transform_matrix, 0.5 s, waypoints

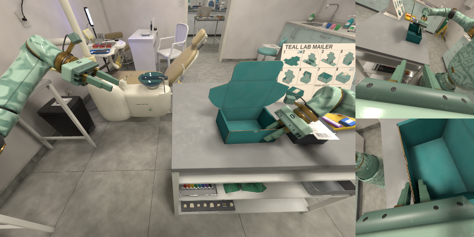R 516 -347 894, -2 61 -79, 100 0 -2, 20. L 592 226 1073, -9 -89 -45, -99 3 14, 44. Base. Head 0 43. Camera 185 0 1294, 73 0 -68, 0 -100 0
right matrix: 0.010 1.000 -0.018 0.516 0.793 0.003 0.610 -0.347 0.610 -0.021 -0.792 0.894; gripper: 0.020
left matrix: 0.110 -0.990 -0.088 0.592 -0.462 0.027 -0.886 0.226 0.880 0.138 -0.454 1.073; gripper: 0.044
base: 0.000 0.000 0.000
head: 0.001 0.751

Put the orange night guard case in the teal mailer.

right matrix: 0.010 1.000 -0.019 0.518 0.793 0.004 0.609 -0.368 0.609 -0.021 -0.793 0.937
left matrix: 0.111 -0.990 -0.087 0.592 -0.463 0.026 -0.886 0.226 0.880 0.139 -0.455 1.073
